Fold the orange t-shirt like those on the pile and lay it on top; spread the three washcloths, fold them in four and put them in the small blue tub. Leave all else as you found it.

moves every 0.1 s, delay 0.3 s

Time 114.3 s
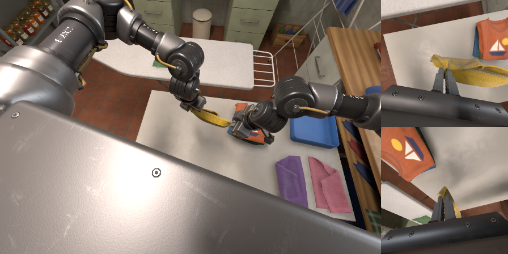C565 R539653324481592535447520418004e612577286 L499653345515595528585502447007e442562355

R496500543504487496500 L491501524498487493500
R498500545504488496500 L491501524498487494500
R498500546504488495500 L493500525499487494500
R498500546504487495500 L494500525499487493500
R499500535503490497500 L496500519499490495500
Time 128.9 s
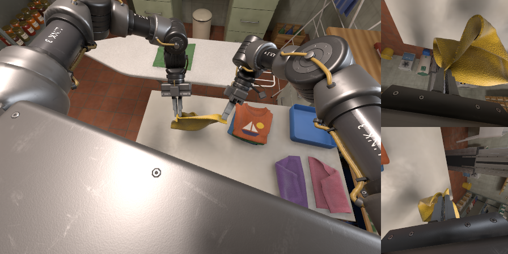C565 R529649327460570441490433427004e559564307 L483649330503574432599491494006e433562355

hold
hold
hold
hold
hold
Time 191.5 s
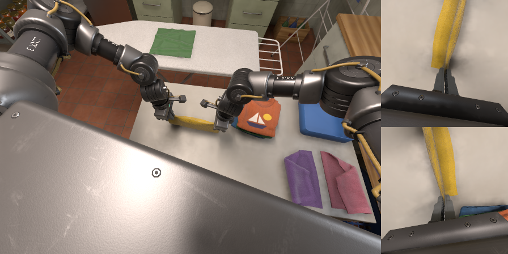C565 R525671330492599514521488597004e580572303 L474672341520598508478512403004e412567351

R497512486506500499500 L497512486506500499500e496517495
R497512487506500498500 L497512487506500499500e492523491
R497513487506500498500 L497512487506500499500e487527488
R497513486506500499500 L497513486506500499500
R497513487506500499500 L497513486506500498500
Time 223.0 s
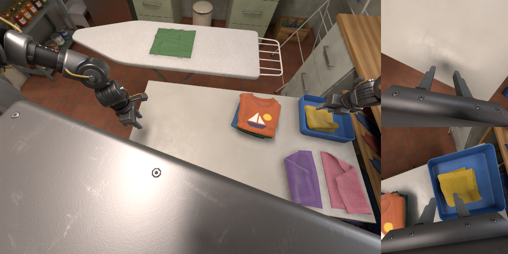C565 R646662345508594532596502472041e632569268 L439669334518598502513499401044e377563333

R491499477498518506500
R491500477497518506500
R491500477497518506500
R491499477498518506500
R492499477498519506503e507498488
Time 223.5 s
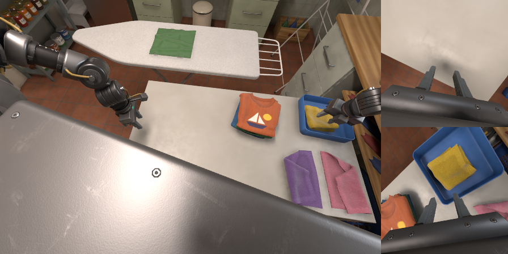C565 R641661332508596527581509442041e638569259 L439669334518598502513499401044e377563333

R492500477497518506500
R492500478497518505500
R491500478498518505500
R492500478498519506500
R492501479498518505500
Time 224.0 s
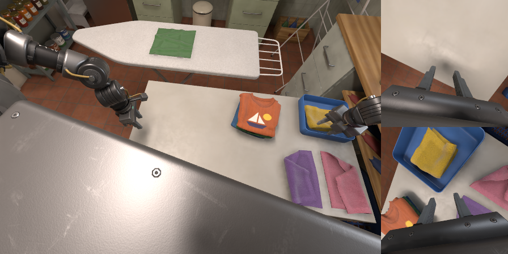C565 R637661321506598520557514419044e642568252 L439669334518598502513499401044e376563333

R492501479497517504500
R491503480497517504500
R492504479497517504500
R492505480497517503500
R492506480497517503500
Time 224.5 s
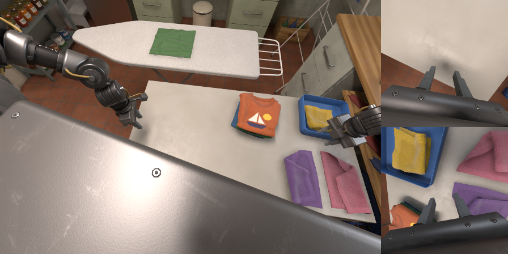C565 R632661310503599515527514405044e644570246 L439668334518598502513499401044e376563333

R492507480498517503500
R492508480498517504503
R492509480498517504500
R492509481497517503500
R492510481497517503500
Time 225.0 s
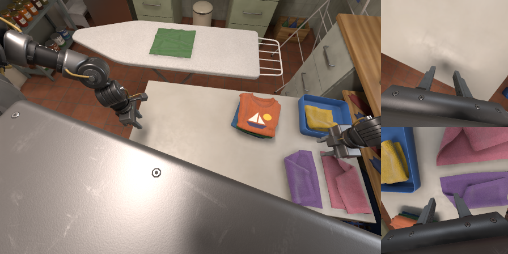C565 R628664299502599510495510401044e646572240 L439669334518598502513499401044e376563333

R492511482498516504500
R492512481498517504500
R492512481498517503500
R492512482498517503500
R493511484498515503500
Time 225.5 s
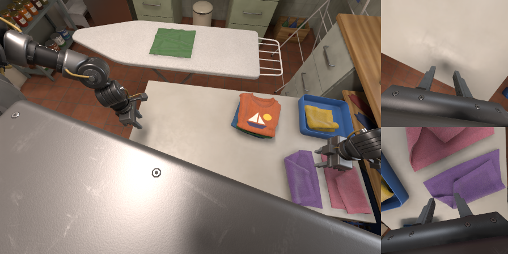C565 R624669290498600506465505406047e646576234 L439669334518598502513499401044e377563333

R495507490498510502500
R498503496
hold
hold
hold
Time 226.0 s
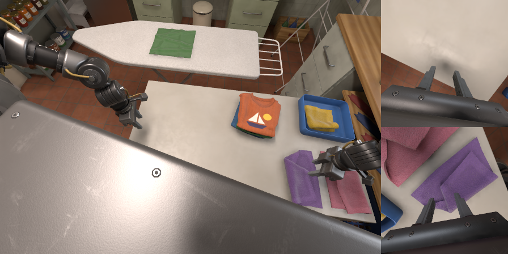C565 R621674283494600504443500418047e646579230 L439668334518598502513499401044e376563333

R501513499e498504503
R501525499e496509504
R501528499
R501521500500500500497
R501515500
R500511500
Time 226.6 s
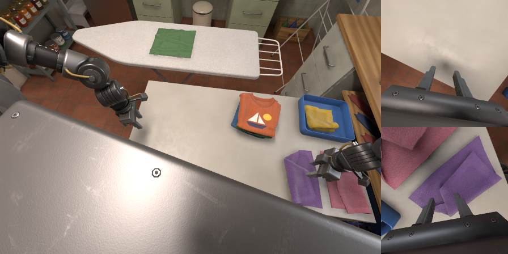C565 R621680282494600504443500418047e646581231 L439669334518598502513499401044e377563333

R500508500
R500505500
hold
hold
hold
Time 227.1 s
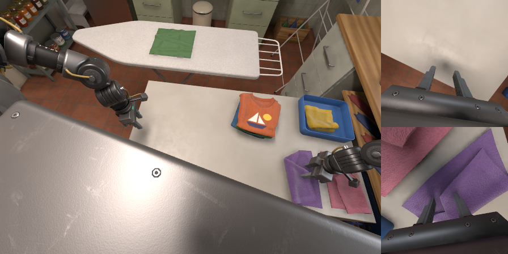C565 R621688282494600503443500418044e644585232 L439669334518598502513499401044e377563333

R501500500500500500492
hold
hold
hold
R500500500500500500493
hold
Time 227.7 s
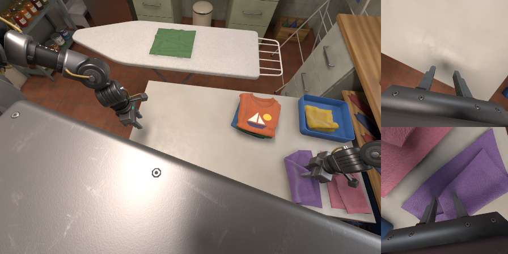C565 R621688282494600503443500418036e644585232 L439669334518598502513499401044e377563333

hold
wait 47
R500500500501500500492
hold
R500500500500500500500
hold
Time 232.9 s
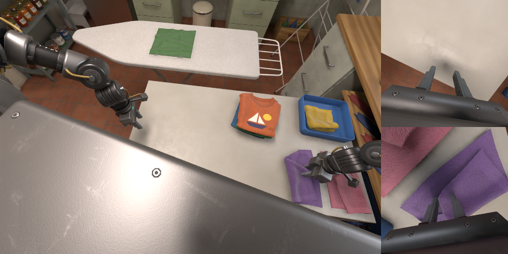C565 R621688282494600504443500418030e644585232 L439669334518598502513499401044e377563333

hold
hold
R500500500500500500492
hold
hold
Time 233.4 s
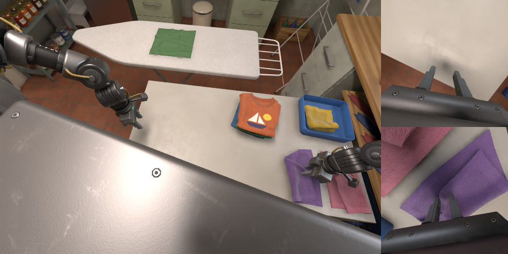C565 R621688282494600504443500418022e644585232 L439669334518598502513499401044e377563333

hold
R500500500500500500493
R500500500500500500493
hold
hold
hold
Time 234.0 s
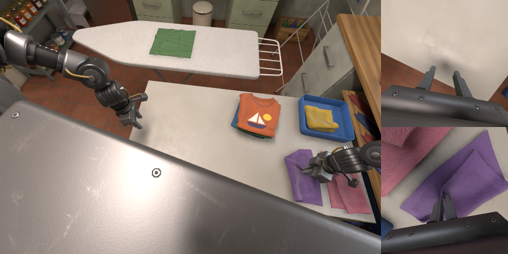C565 R621688282494600504443500418008e644585232 L439669334518598502513499401044e377563333

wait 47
R498487500
R495474500
R493467501
R490467500
R486466501500502500500
R482465502500505500500
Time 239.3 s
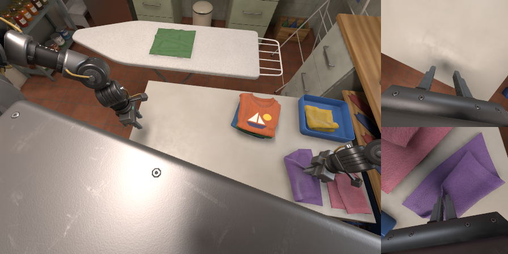C565 R620683282494600504443500418007e645583231 L439669334518598502513499401044e376563333

R478464503499507500500e502486511
R474465504499507500500e502478519
R471467505500506500500e500473525
R469469505500506501500e497471529
R469472506499509501500e494473532
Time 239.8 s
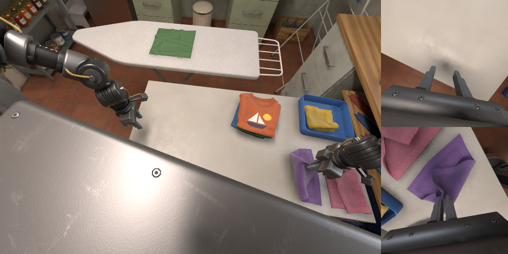C565 R613665283495600505438500421007e647576232 L439669334518598502513499401044e376563333

R467474507499511501500e490474536
R467477507499512500500e487472539
R465480507500512500500e483471541
R463481507500512500500e478473543
R464484507500512501500e478480540
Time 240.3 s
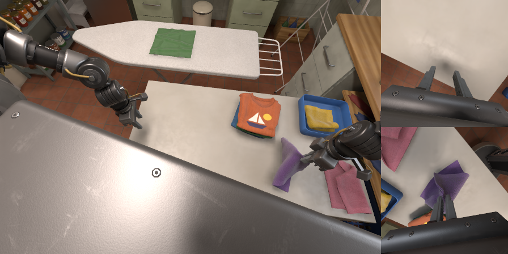C565 R597649286495600505428500431007e645562247 L439669334518598502513499401044e377563333

R477490505e485491524
R491496502
R500500500500501500500
hold
hold
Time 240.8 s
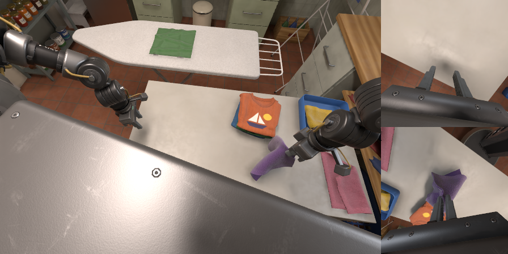C565 R581640290496600506416500446007e636550266 L439669334518598502513499401044e377563333

R499500500
hold
hold
hold
hold
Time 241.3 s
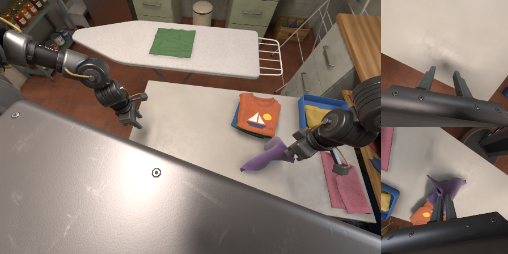C565 R580640290496600506416500446007e635550267 L439668334518598502513499401044e376563333

hold
hold
hold
hold
hold
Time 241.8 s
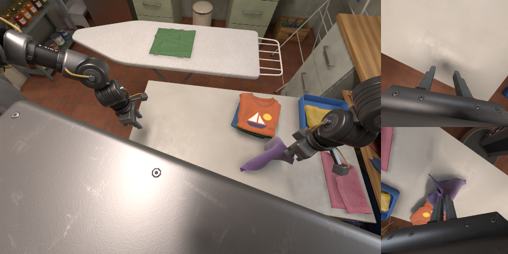C565 R580641290496600506416500446007e635550267 L439668334518598502513499401044e376563333

hold
hold
hold
hold
hold
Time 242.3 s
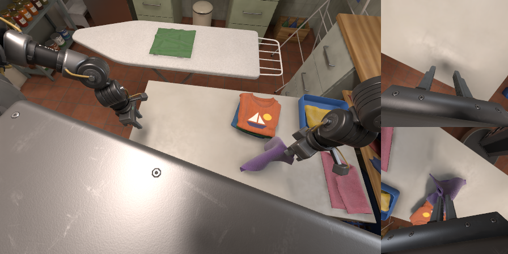C565 R580641290496600506416500446007e635550267 L439668334518598502513499401044e376563333

hold
hold
hold
hold
hold
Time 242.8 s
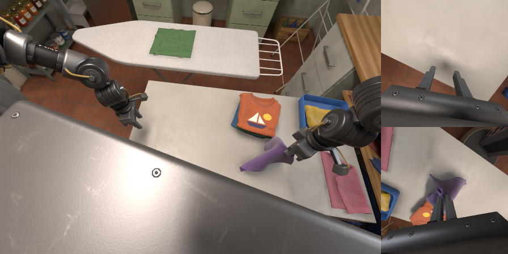C565 R580640290496600506416500446007e635550267 L439668334518598502513499401044e376563333

hold
hold
hold
hold
hold
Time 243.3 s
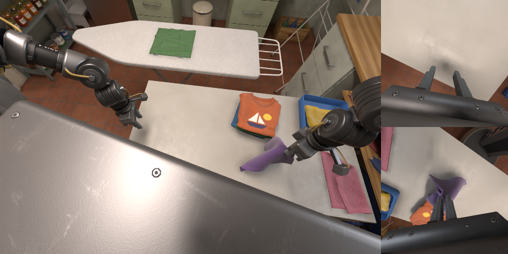C565 R580640290496600506416500446007e635550267 L439668334518598502513499401044e376563333

hold
hold
hold
R494494502499492500500e494487508
R488488504499484499500e489479515
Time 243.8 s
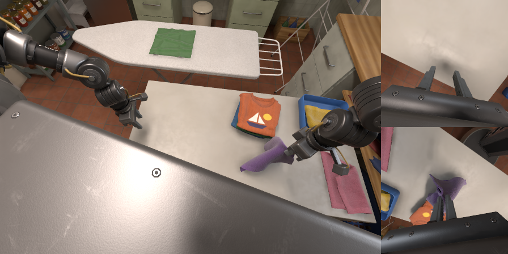C565 R580640290496600506416500446007e635550267 L439668334518598502513499401044e376563333

R485484505500480499500e485477517
R485485505500480499500e487484514
R486485505499480499500
R486487504499480499500
R486487505500481499500
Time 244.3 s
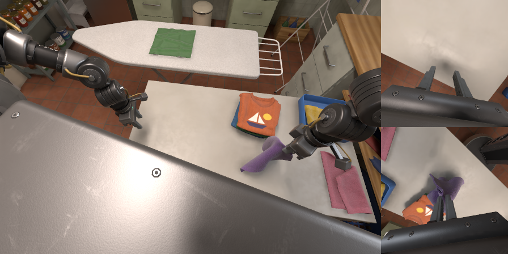C565 R576637291496600505427501432007e632544271 L439668334518598502513499401044e376563333

R485488505500481499500
R485488505499480499500
R485489505499480499500
R486490504499480499500e483485512
R486491505500481499500e480478512
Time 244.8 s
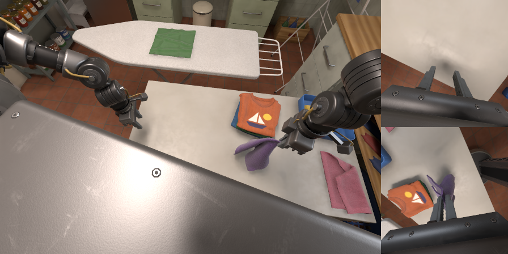C565 R569630294497600503454501411007e625538278 L439668334518598502513499401044e376563333

R486492505500481499500e481480511
R486493505500480499500e483487510
R486494505499480499500
R486495505500480499500
R486497505500480499500
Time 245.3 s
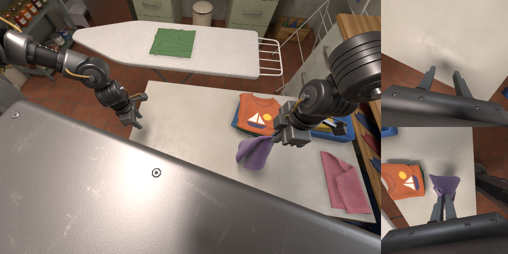C565 R561625296499600501488501401007e616530284 L439669334518598502513499401044e376563333

R486497505501480499500
R485497505502481498500
R485498505502481498500
R485498506502480498500
R486498506502480499500
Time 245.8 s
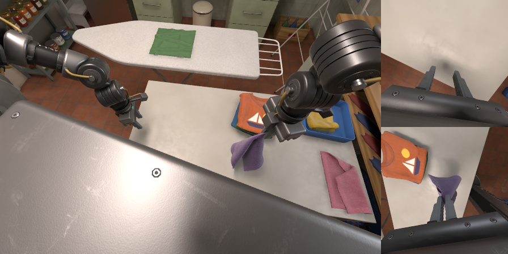C565 R554623299501600501524500403007e608527290 L439668334518598502513499401044e376563333

R486498505502480499500
R486498505502480499500
R486498506502481498500e482494507
R486498506502481498500e482494506
R486498506501480498500e484495505
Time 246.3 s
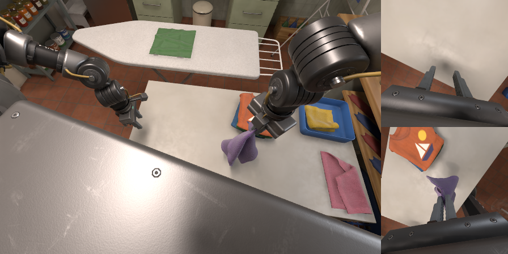C565 R547622302503600505556502417007e599526294 L439668334518598502513499401044e377563333

R486499506501480499500
R487499506502480499500
R487499505502480499500
R487499505502481498500 L501499499500502498500
R486499505502481498500 L502498499500504495500
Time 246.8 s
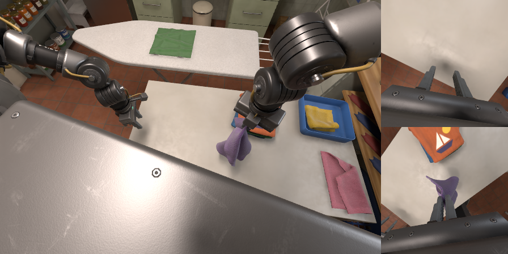C565 R539621305504600508581502442007e591524297 L439668334518598502513499401044e377563333

R486499506502480499500 L503497499500505494500
R487499506502481499500 L505496499500505494500
R488500505502481500500 L508494498500505494500
R489501505502481500500 L511492497500505494500
R489502505502481501500 L512491497500504494500
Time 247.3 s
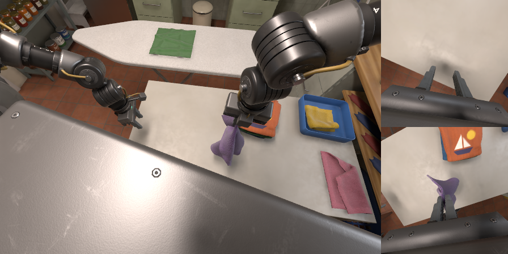C565 R532620308503599513596501474007e584523300 L440668334523597501508499400044e374562331

R488502505502482501500 L513490497499504494500
R488503505502482501500e497503502 L514489496499505494500
R488503505502481501500 L515488496500505494500
R489504506502481501500e502509502 L516487496500505493500
R489505505503481501500e503514503 L518486495500505493500
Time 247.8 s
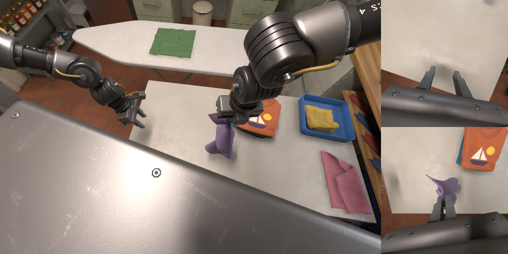C565 R526621311498599516600501507007e582525301 L445664332533594498500498400044e371562329

R489506505503482501500e502513503 L519485495500505494500
R490506505502482501500e501509502 L519485495500504494500
R490507505502481501500e501507501 L519485494499504494500
R490506505502481501500 L520484495499505494500
R489507505502481501500 L521483495500505494500
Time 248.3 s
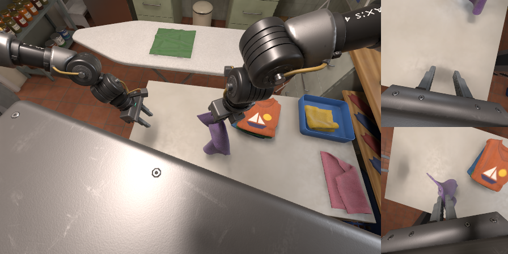C565 R520624314491598519592501540007e582530302 L454657330543590494491498400044e371561329

R489507505502481501500 L521483495500505494500
R490508505502481502500 L521484494500505494500
R491507505502483502500 L520485495500504494500
R494505503502489501500 L513490496500503496500
hold
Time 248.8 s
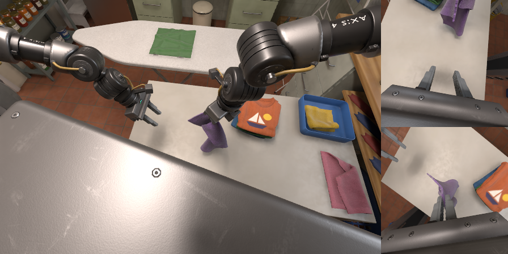C565 R515627317483597517573501568007e582534303 L464649327552585490482499402044e373560331

R500500500500499500500
hold
hold
hold
hold
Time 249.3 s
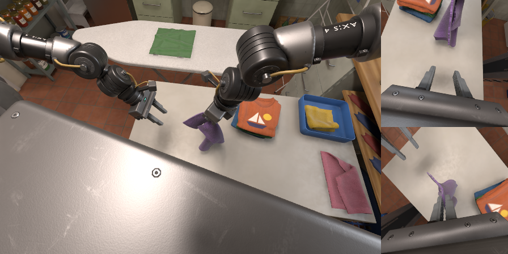C565 R512629318479596516561500579007e582537303 L469644326556582487478500403044e375559332

hold
hold
hold
hold
hold
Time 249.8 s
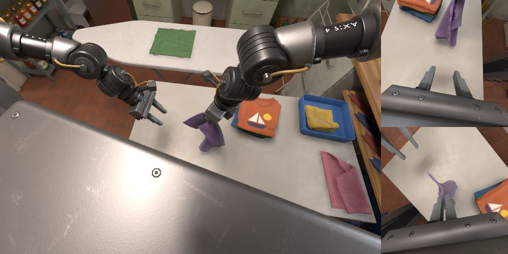C565 R512629318479596516561500579007e582537303 L469644326556582487478500402044e375559332

hold
hold
hold
hold
hold
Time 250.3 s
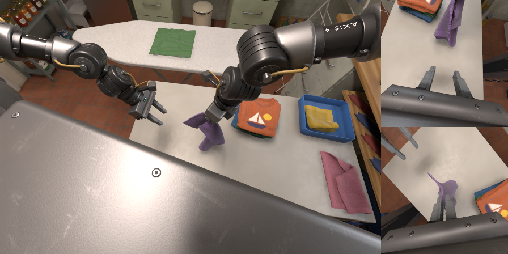C565 R512629318479596516561500579007e582537303 L469645326556582487478500402044e375559332

hold
hold
hold
hold
hold
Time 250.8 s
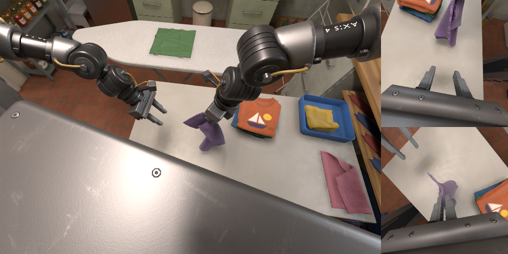C565 R512629318479596516561500579007e582537303 L469645326556582487478500402044e375559332

hold
hold
hold
hold
hold
